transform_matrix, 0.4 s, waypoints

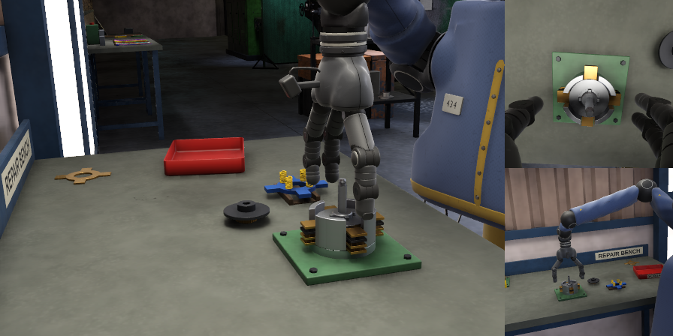R 703 274 102, 0 -1 -100, -25 -97 1, 129, tips 0 -77 176, 15 75 178, -15 75 178. Base. Camera 1171 903 347, -45 -85 -27, -88 48 -4
matrix: 0.968 -0.252 0.002 0.703 -0.252 -0.968 -0.007 0.274 0.004 0.006 -1.000 0.102; gripper: 0.129; thumb: 0.000 -0.077 0.176; index: 0.015 0.075 0.178; middle: -0.015 0.075 0.178
base: 0.000 0.000 0.000

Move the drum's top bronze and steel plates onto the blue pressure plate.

matrix: 0.968 -0.251 0.006 0.703 -0.251 -0.968 -0.002 0.273 0.006 0.000 -1.000 0.058; gripper: 0.130
